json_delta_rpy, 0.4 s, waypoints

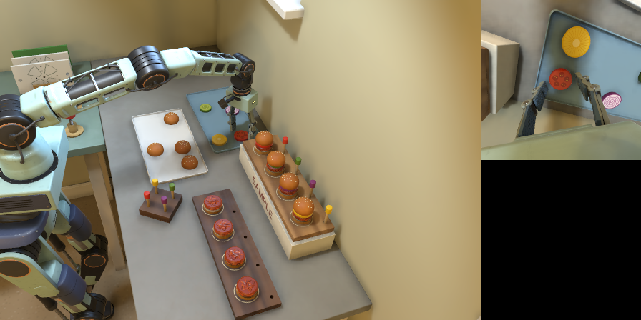R 671 285 37, 6 5 -100, -71 71 0, 68. Base. Camera 426 -918 1044, 15 71 -69, 99 -16 4

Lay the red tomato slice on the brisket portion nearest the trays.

{"arm": {"position": {"x": -0.3, "y": 0.0, "z": -8.7}, "rotation": {"roll": 0.1, "pitch": 0.1, "yaw": 0.0}}, "base": {"forward": 0.0, "left": -0.1, "turn_left": 0.0}}
